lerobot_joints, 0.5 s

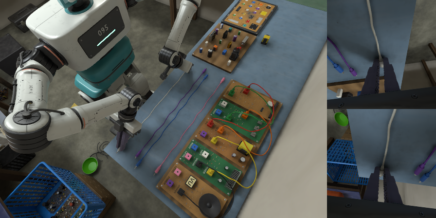R joints 108 29 -129 120 -92 91 -2, 355 -278 17, -1 -57 -82, 100 -3 0, 10. L joints 109 21 -129 116 -89 89 -3, 367 243 17, 1 57 -82, -100 2 0, 10. Torso joints 295. Base. Camera 681 -287 745, -34 32 -89, 81 58 -10
{"right_j1.pos": 108.3, "right_j2.pos": 28.9, "right_j3.pos": -129.1, "right_j4.pos": 119.9, "right_j5.pos": -91.9, "right_j6.pos": 91.3, "right_j7.pos": -2.4, "right_grip.pos": 8, "left_j1.pos": 108.7, "left_j2.pos": 21.4, "left_j3.pos": -128.7, "left_j4.pos": 115.9, "left_j5.pos": -88.7, "left_j6.pos": 89.3, "left_j7.pos": -3.1, "left_grip.pos": 8, "t1.pos": 295.2, "forward.pos": 0.0, "left.pos": 0.0, "turn_left.pos": 0.0}

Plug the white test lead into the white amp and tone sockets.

{"right_j1.pos": 116.3, "right_j2.pos": 35.0, "right_j3.pos": -123.3, "right_j4.pos": 122.9, "right_j5.pos": -85.7, "right_j6.pos": 93.6, "right_j7.pos": -4.6, "right_grip.pos": 0, "left_j1.pos": 116.5, "left_j2.pos": 27.8, "left_j3.pos": -123.2, "left_j4.pos": 119.4, "left_j5.pos": -83.2, "left_j6.pos": 91.5, "left_j7.pos": -4.7, "left_grip.pos": 0, "t1.pos": 295.3, "forward.pos": 0.1, "left.pos": 0.0, "turn_left.pos": 0.0}
